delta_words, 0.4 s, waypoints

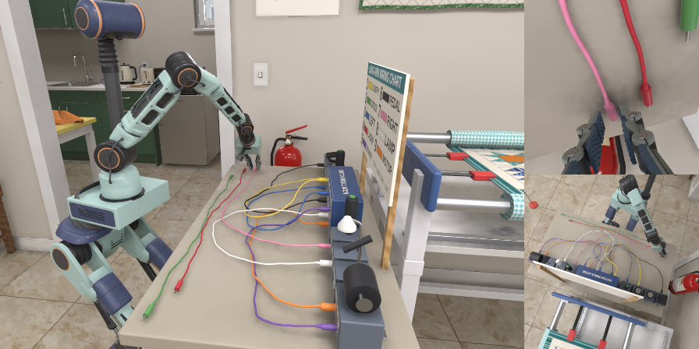R -37 516 1502, 13 80 58, -98 0 21, 22. Base. Camera 548, 0 35 94, 100 0 0

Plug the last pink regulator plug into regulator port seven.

R down 6 tipaway 0 B500500500
